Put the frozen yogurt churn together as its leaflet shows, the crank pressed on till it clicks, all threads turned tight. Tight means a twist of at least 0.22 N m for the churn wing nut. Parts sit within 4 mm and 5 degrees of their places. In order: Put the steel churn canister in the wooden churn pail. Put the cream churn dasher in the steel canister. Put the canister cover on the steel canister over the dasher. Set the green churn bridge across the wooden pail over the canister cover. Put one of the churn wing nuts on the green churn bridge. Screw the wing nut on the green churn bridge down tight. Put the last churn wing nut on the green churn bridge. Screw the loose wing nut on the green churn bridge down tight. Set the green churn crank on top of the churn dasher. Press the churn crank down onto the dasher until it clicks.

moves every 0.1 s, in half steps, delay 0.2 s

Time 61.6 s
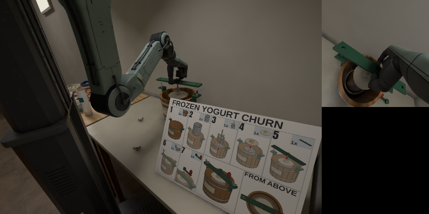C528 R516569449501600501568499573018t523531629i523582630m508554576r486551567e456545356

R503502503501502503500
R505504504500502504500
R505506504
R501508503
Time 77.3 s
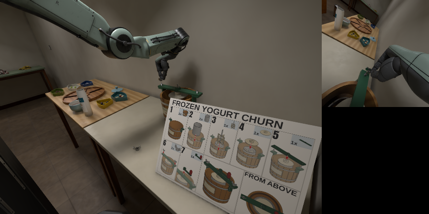C528 R496566476492599507440489579000t519547649i522564651m508554576r487551568e460508391

hold
R499510497501500496500
R499520497502500494500
R499520497
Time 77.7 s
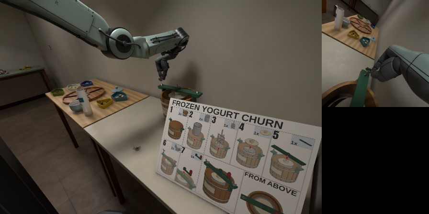C528 R496566475493599508440490579000t519547649i522564651m508554576r487551568e460508391

R500516500501500498500
R500514500
R500512500
R500508500
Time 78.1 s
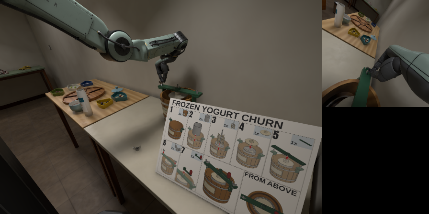C528 R496570475495600509440490579000t519547649i522564651m508554576r487551568e459510390

hold
hold
hold
Rt503513496
Rt503510497i502489497
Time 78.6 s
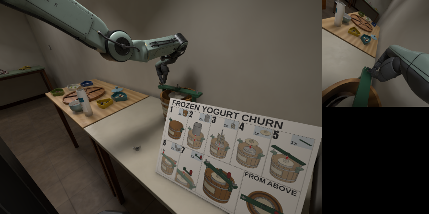C528 R496572475496600509440490579000t519547649i522564651m508554576r487551568e459510390

Rt501503499i501496499
Rt499500500i500501500
Rt500499500
hold
Rt501499500i500501500
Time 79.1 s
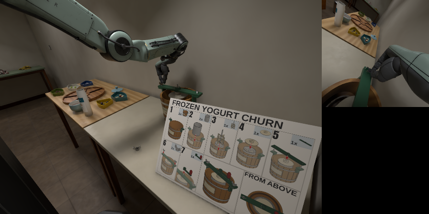C528 R496572475495600509440490579000t519545649i522566651m508554576r487551568e459510390

Rt500497499i499503499
Rt501493500i499508499m500500502r500499503
Rt500490500i498510499m500500505r500497507
Rt500489500i498511500m500499505r500497508
Rt500489500i499511500m500499508r500498507
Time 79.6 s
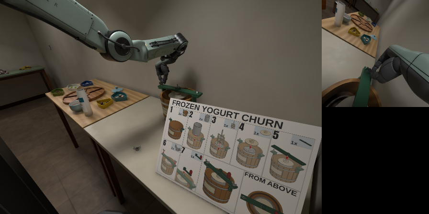C528 R496572475496600509440490579000t519542648i522568650m508554576r487551568e459510390

Ri499508500m500500505r500500505
Rt500497500m500501505
Rm500500503r500500502
R501500498m500500503
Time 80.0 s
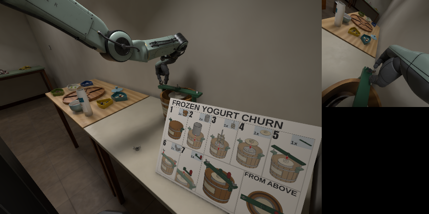C528 R496572475496600509440490579019t519529649i520582650m508552585r487548577e459510390

R506496489498500499500r500500501
R514494480495500496500m500500502
R519494483491504495500
R521496489489506494500
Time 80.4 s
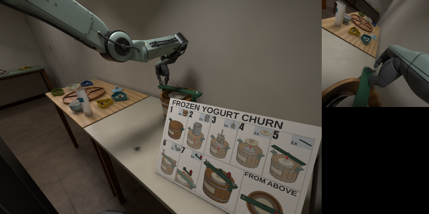C528 R496571474496600508440491579021t519529649i520584650m508553588r487548579e459510390

R521496484491506497500
R520498473492506497500i500498500
R511500464496506499500i500497500
R496500458500506500500i500495499
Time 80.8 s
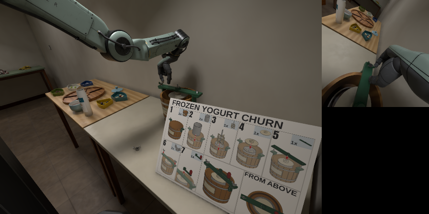C528 R500570470499600501442499582022t519529649i520586650m508553590r487548580e460510389

R480500461500506500500
R465500472498504499500i500494499
R458502493500504500500
R456502509500506500500i500498500
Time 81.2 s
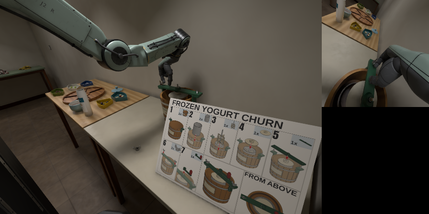C528 R500570462500600500447500585021t519529649i520585650m508553589r487548580e456517383

R465502526
R478502537499504502500i499503500
R500502540499506502500i499505501
R515502540500506500500i499506501
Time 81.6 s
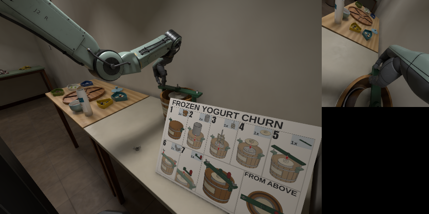C528 R492570463501600500450500587017t519529649i521578649m508553589r487548580e449523381

R528500527501506498500i499507501
R538500512501506498500
R541498494500508500500i498505501
R535500479500508500500
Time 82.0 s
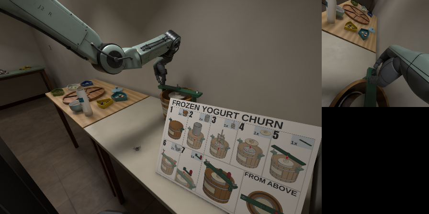C528 R494571471500600500454501589019t519529649i520582650m508553590r487548580e452518386

R523500466503506499500
R505500457501506498500i500497499
R487500459500506500500i500495499
R473502464500506500500i500493499
